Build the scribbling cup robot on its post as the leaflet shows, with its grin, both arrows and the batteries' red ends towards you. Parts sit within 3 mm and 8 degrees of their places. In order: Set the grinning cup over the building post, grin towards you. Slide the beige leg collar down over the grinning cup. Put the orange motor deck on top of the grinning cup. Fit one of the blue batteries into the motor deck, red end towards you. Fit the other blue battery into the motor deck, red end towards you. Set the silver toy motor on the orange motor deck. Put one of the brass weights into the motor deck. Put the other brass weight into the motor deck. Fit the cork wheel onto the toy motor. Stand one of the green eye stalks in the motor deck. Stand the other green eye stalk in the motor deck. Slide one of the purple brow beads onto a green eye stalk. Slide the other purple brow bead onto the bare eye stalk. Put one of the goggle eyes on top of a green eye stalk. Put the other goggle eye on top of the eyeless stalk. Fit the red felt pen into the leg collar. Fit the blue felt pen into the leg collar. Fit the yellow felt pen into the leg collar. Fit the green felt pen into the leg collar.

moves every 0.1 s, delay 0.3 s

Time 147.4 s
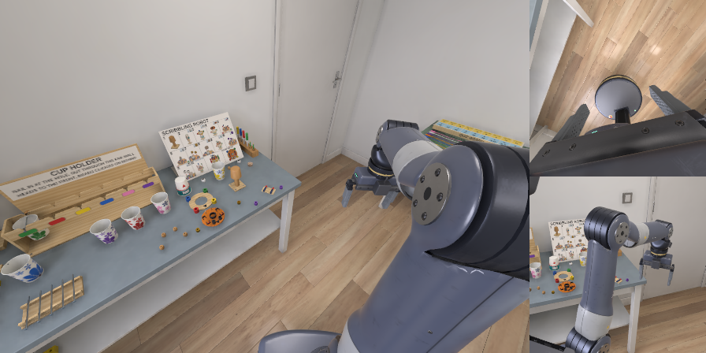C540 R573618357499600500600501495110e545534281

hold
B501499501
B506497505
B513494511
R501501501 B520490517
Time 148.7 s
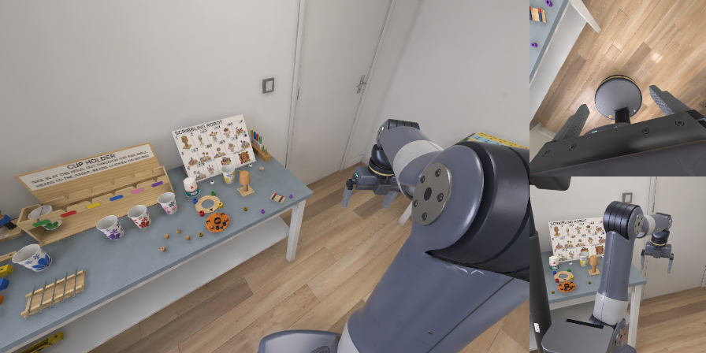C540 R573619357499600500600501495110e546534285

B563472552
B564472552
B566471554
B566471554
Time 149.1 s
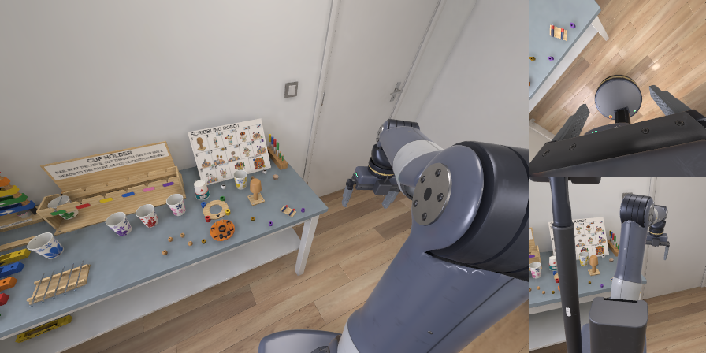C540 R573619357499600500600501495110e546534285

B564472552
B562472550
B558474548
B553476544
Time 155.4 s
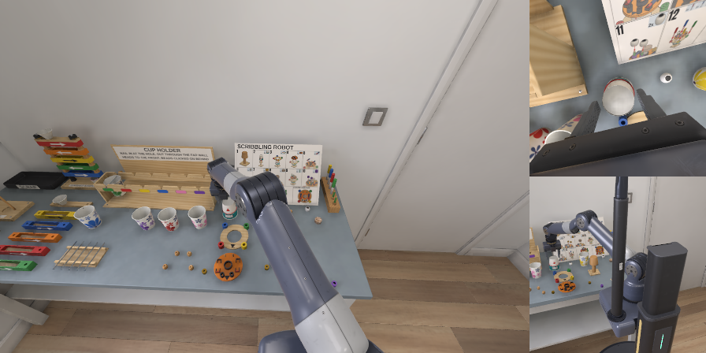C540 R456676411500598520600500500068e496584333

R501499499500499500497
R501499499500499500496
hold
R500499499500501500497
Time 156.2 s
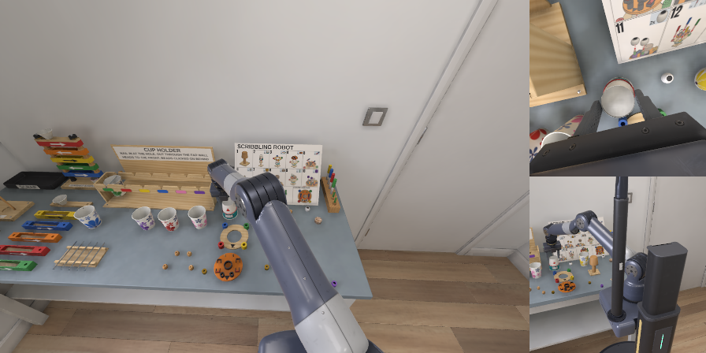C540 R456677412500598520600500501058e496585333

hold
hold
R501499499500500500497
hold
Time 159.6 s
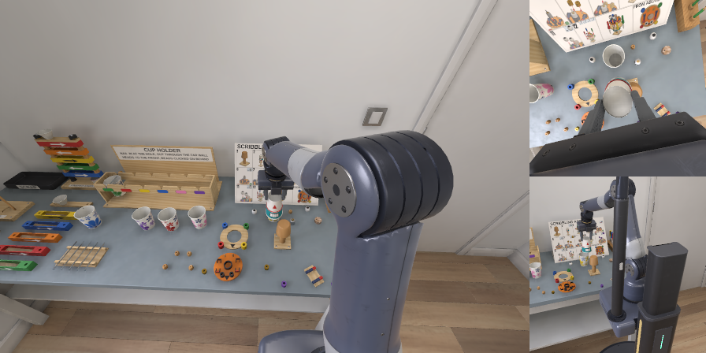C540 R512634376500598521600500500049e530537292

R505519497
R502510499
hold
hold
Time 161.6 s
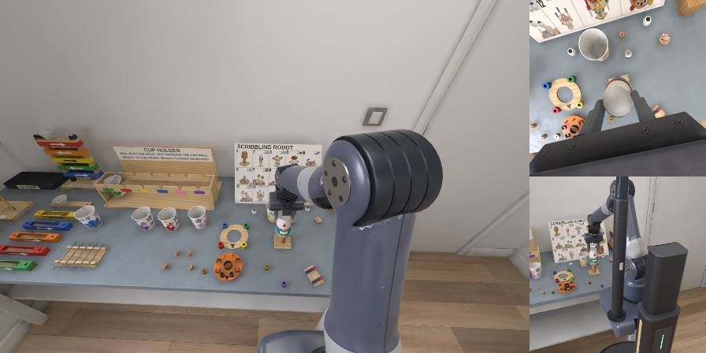C540 R516657374501598519600499500050e529541301

R499513500
R499509500500500501497
R499509499500500501514
R499505499
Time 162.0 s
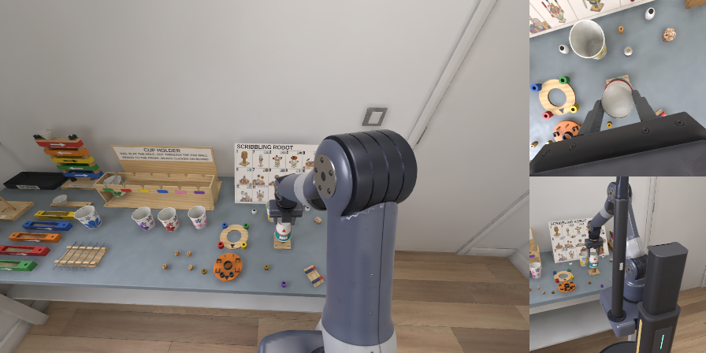C540 R516663374502598519600498500053e528544305

hold
R501500500
hold
hold
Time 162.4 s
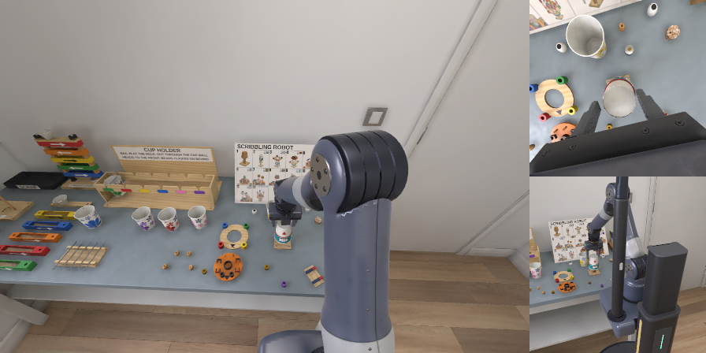C540 R516666374501598519600499500066e528545307

hold
R500489499
R500479499
R496473500500499500500
R490473502499497500500
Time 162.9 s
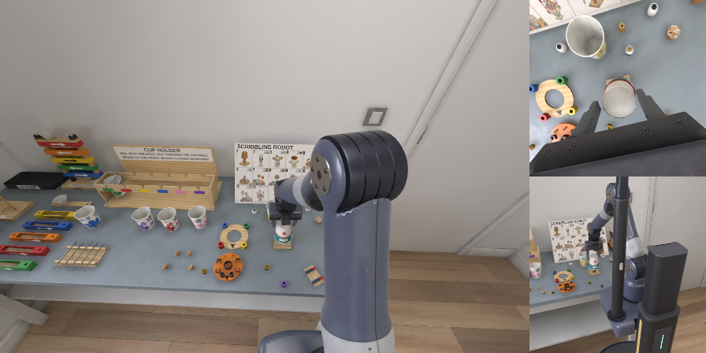C540 R516664374501598519600499500066e528544306

R480482506498494500500
R470496508497491500474
R462509511497488500500
R457517512496487500500
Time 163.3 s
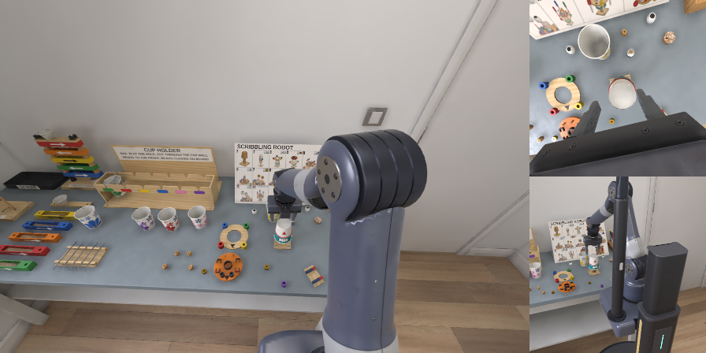C540 R513654375501598519600499503066e527542302

R456520512496487500500
R456520512496486500500
R456520512497486499500
R456520512497486499500
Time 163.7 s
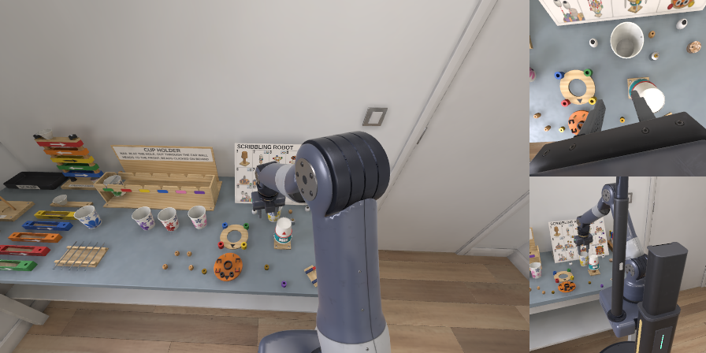C540 R496659379498599513598499521040e519549311

R457520512496487499500
R457520512496487499500
R456521512497486499500
R459520512497487499500
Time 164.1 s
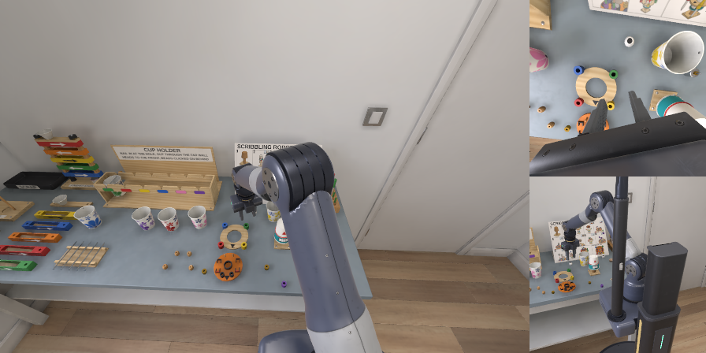C540 R474669386498600506590499543040e507561321

R466521510498489499500
R476521507499492499500
R488517503
R496513500500499500500
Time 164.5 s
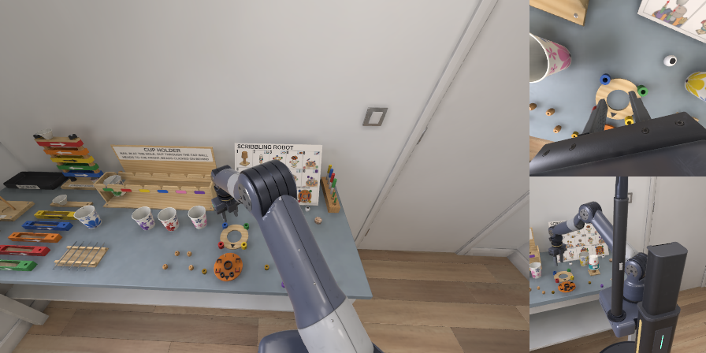C540 R458678390500600501582500558040e496578328

R500507499
hold
hold
hold
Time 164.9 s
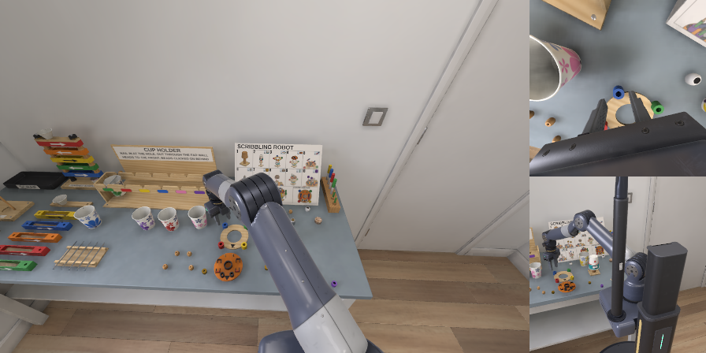C540 R453685392501600500578500562040e493584330

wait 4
R503504499
R504510498
R503516498500501501500
R501517499
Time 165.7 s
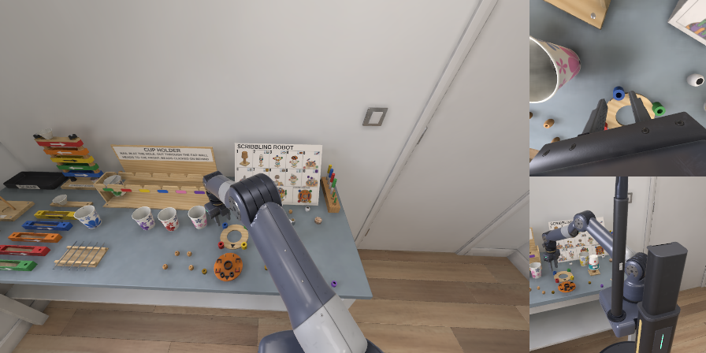C540 R453686392500600500578500562040e493584331

R501512500500500500500
R500506499
R500502499
hold
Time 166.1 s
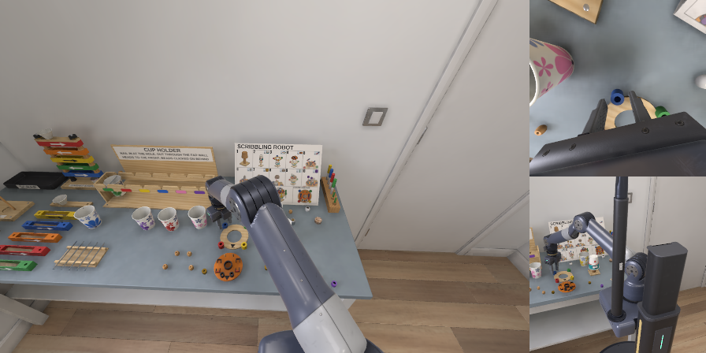C540 R454693392500600500579500562040e493587332

R501499500500500500460
hold
R501499499
hold
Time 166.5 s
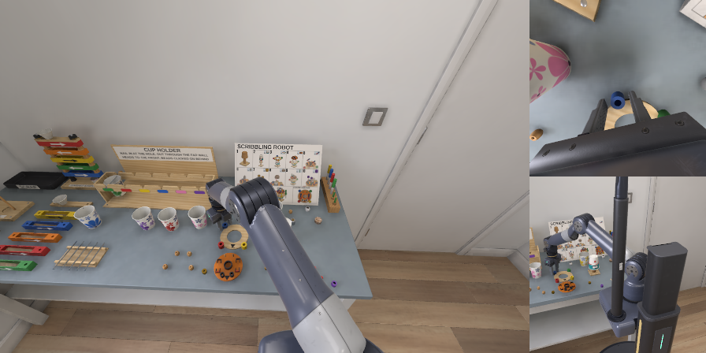C540 R454694392500600500579500562040e492588332

hold
hold
hold
hold
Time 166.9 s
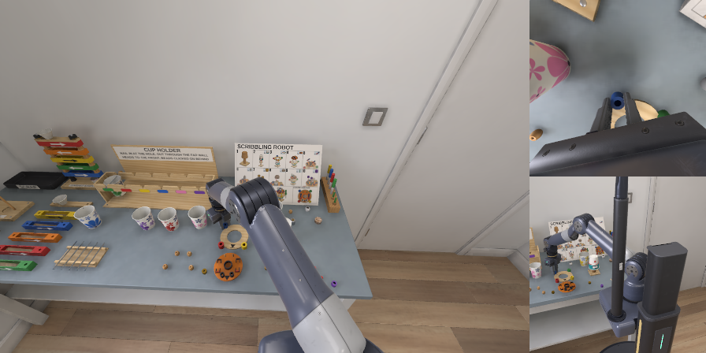C540 R454694392500600500579500562023e492588332

R501492499
R501482499
R504469499
R508459498
R516453497
R525452496
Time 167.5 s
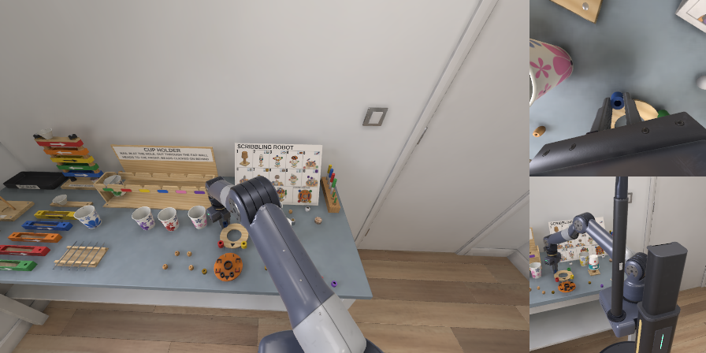C540 R454687391500600500579500562023e494583331

R535457495
R541462494
R546469494
R549473494
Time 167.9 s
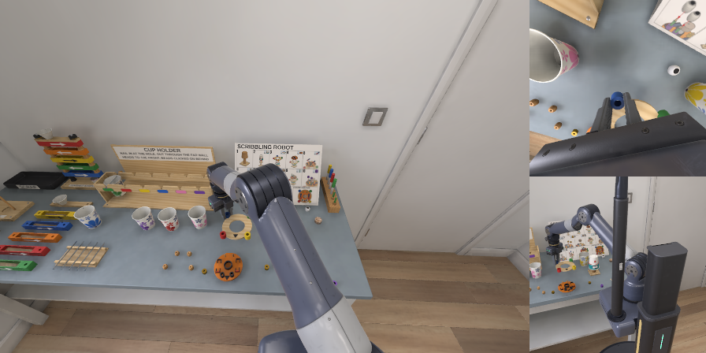C540 R462669391500600500579500562023e502569325

R551476493
R552480493
R550487493
R545495494499501499500
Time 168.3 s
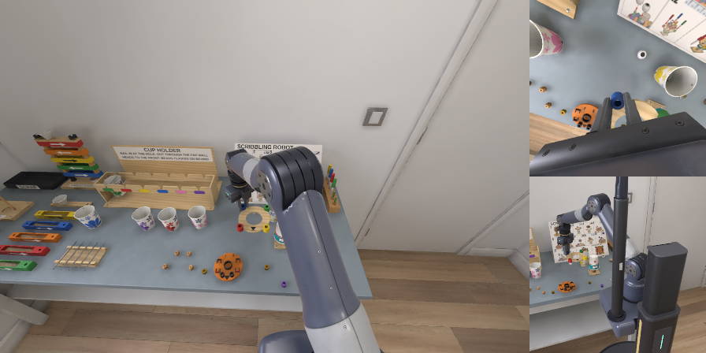C540 R484655388500600500579500562023e514556319

R533507495
R521516497
R510515499
R503509499
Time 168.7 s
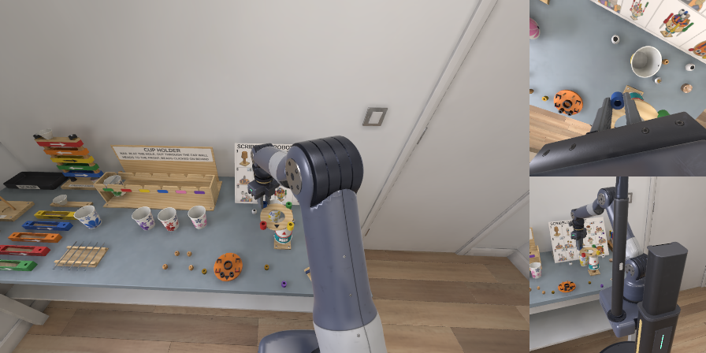C540 R502654386500600499579500561023e522551316

R500504499
hold
hold
R501499499
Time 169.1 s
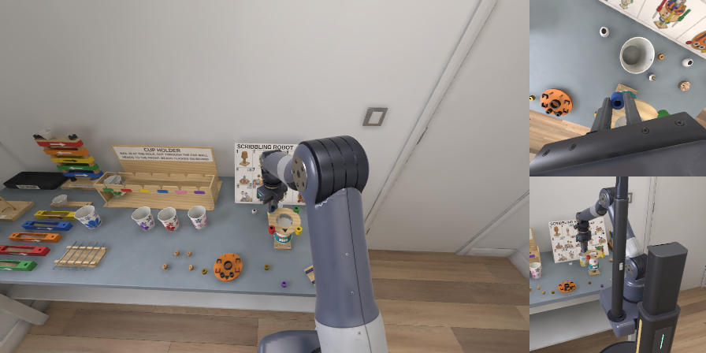C540 R505658385500600499579500561023e523553318

R501500499
R501505499
R501512499500499501500
R501516499
R501518499
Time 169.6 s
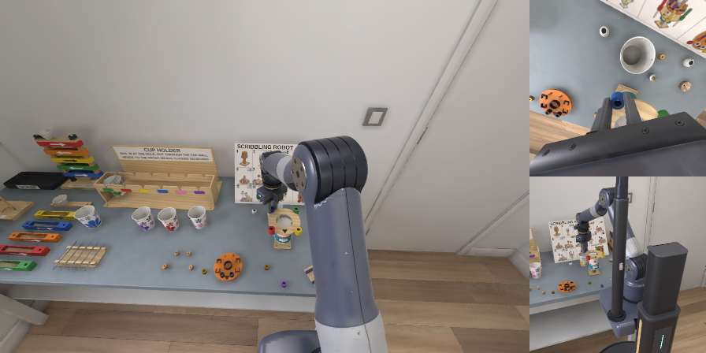C540 R505659386500600499579500561023e523553318

R501518499
R501516499
R500511499
R500507499
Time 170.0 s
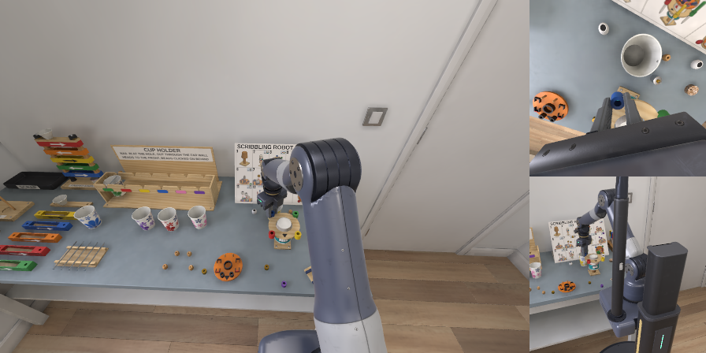C540 R505668386500600499579501562023e522556321

R501504499
R501503499
hold
hold
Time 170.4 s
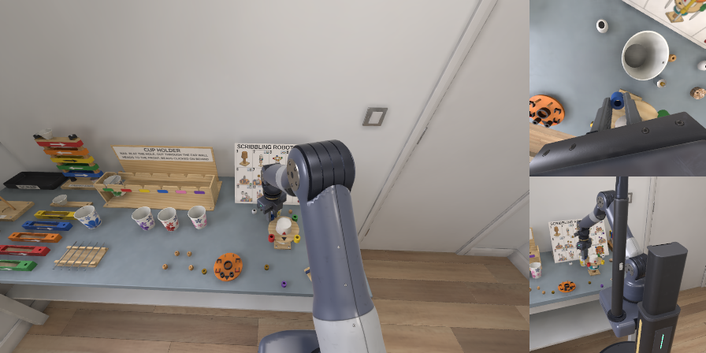C540 R505671385500600499579501562023e522558323

hold
R501499499501500500540
R501500499501500500540
R500499500500500500540
R500499500500500500540
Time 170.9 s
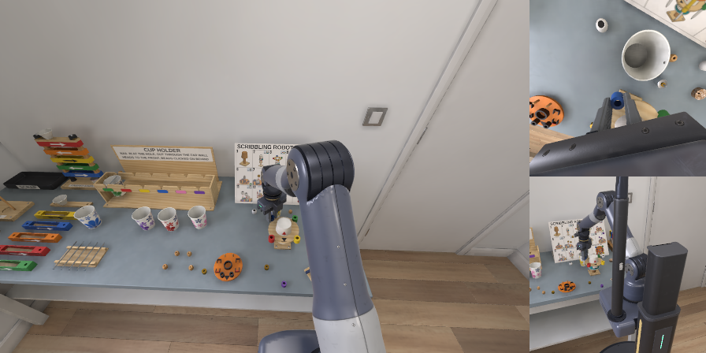C540 R505672385500600500579500562025e522558323

hold
hold
hold
hold
